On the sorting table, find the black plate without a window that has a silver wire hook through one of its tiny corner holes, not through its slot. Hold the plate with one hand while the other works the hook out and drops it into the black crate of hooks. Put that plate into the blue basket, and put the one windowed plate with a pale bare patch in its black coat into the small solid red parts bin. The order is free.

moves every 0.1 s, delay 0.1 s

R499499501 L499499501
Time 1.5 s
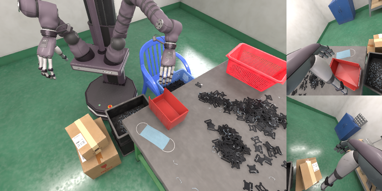C552 R396632396500600500482500402114t515476637i521609641m504609641r487610636l472611618e341595491 L530657412500600500518500598114t515524637i521391641m504391641r487390636l472389618e482590508

R499502501 L499502501
R499509501e500509500 L499509501e500509499
R499518501e500518500 L499517501e500518500
R499523501e500525500 L499522501e500525500
R499520502e500524500 L499520501e500524500
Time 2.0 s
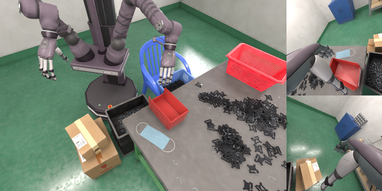C552 R396634396500600500482500402114t515476637i521609641m504609641r487610636l472611618e341596491 L530659412500600500518500598114t515524637i521391641m504391641r487390636l472389618e482591508

R499513502
hold
hold
hold
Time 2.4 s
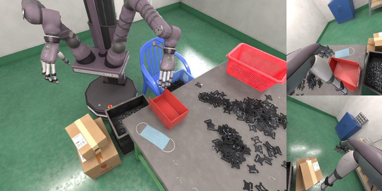C552 R396639396500600500482500402114t515476637i521609641m504609641r487610636l472611618e341602491 L530664412500600500518500598114t515524637i521391641m504391641r487390636l472389618e482597508

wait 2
Lm500501500
Li498500500m500515500r500510501l500502501
Li496500500m500549484r501545493l499525508
Li495500500m502569454r502569468l501564497
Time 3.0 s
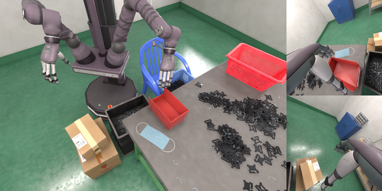C552 R396640396500600500482500402114t515476637i521609641m504609641r487610636l472611618e341602491 L530665412500600500518500598114t515524637i521391641m504394641r487392636l472389618e482597508

Li496500500m502554447r503563442l505577462
Lm502524462r503533444l506551438
Lr502509471
Lm501502492r501501492l502499480
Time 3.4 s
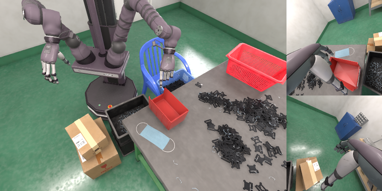C552 R396640396500600500482500402114t515476637i521609641m504609641r487610636l472611618e341602491 L530665412500600500518500598082t515525637i515391641m506464589r490467583l476471586e482597508

Lm501501494r500500495l501499495
Rm500499500 Ll500499498
Ri498500500m500482499r500490501l500498501 Lm500500498
Ri496500500m500448483r501455493l499475508 Ll500499499
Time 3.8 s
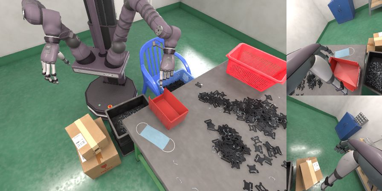C552 R396640396500600500482500402114t515476637i521609641m504609641r487610636l472611618e341602491 L530665412500600500518500598082t515525637i515391641m507465581r491468571l478469564e482597508

Ri495500500m502433456r502431468l501436497
Ri496500500m502450448r503437442l505423462
Rm502477463r503467444l506449438
Rm501494485r501491467
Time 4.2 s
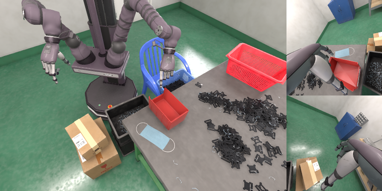C552 R396640396500600500482500402085t515475637i516609641m505541601r489541605l473547614e341602491 L530665412500600500518500598082t515525637i515391641m507465580r491468570l478468563e482597508

Rm501498492r501499492l502501480
Rm501499493r500500496l501501495
Rl500501498 L504503504500498500500t500490502i500512500
L512509510500494500500t500489502
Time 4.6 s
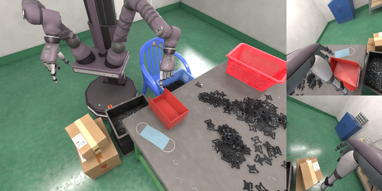C552 R396640396500600500482500402082t515475637i515609641m507535582r491532573l478530565e341602491 L530665412500600500518500598082t515525637i515391641m507465580r491468570l478468563e482597508

Rl500501499 L524517517500489500500t500486502i500512500
L535525524500484500500t500489501i500512500
L544531529500480500500i500512500
L548535531500478500500i500512495
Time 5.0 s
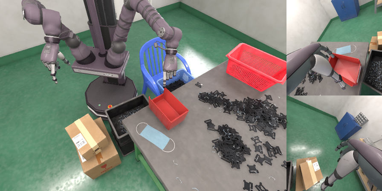C552 R396640396500600500482500402082t515475637i515609641m507535580r491532570l478532563e341602491 L534668415500600500511500599063t515513639i515404641m507465580r491468570l478468563e482597509

L550537533500477499500t500496498i500512488
L550537534500476499500t500492496i500512483
R499499501 L550536534500476499500t500490491i500504492
L551536534500476499500t500489486i500503494
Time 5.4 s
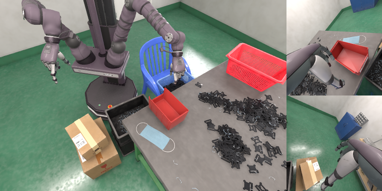C552 R396640396500600500482500402082t515475637i515609641m507535580r491532570l478532563e341602491 L551680425499600500485500599043t515503639i515424629m507465580r491468570l478468563e484598508

L551537533500476500500t500491487i499500500
L551537534500477500500t500494501i500507496m500500499r500500499l500500499
L551537534500477499500t499502503i500501498m499500500r500500501l500501500
L550536534500477499500t499500499i501500500m500500501r500500501l500501500
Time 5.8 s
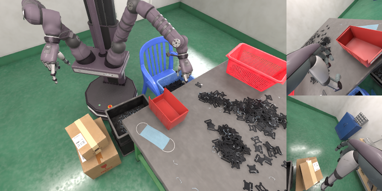C552 R396640396500600500482500402082t515475637i515609641m507535580r491532570l478532563e341602491 L567692435499600500460499592029t516490626i515427624m507465580r491468570l478468563e488600503

L551536533500476499500t500500493i500497500m500500501
L551536534500476499500t500498494
L550538533500478499500t500499496r500500499l500499500
L549539533500480499500t500499498
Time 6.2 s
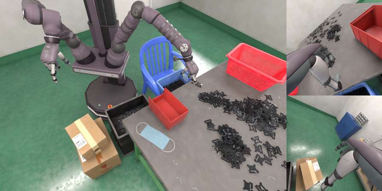C552 R396640396500600500482500402082t515475637i515609641m507535580r491532570l478532563e341602491 L580702444499600500441499581029t515491625i515427623m507465580r491468571l478469563e494605495

L548541532500484499500
L547543531500488500500
L544544529
L539542526500496499500
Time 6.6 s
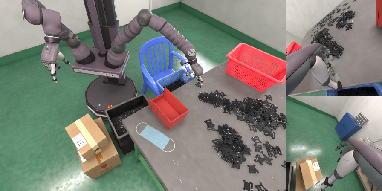C552 R396640396500600500482500402082t515475637i515609641m507535580r491532570l478532563e341602491 L598716455499600500425499566028t515489622i515426623m507465580r491468570l478468563e504614489

L532536522
L524528517500499499500
L516519512
L509510507
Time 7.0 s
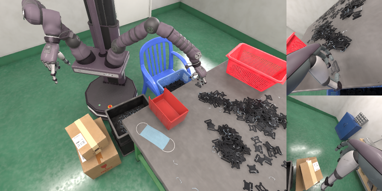C552 R396640396500600500482500402082t515475637i515609641m507535580r491532570l478532563e341602491 L609729462499600501423499563028t515489622i515426623m507465580r491468570l478468563e515624487

L504504504
hold
hold
hold
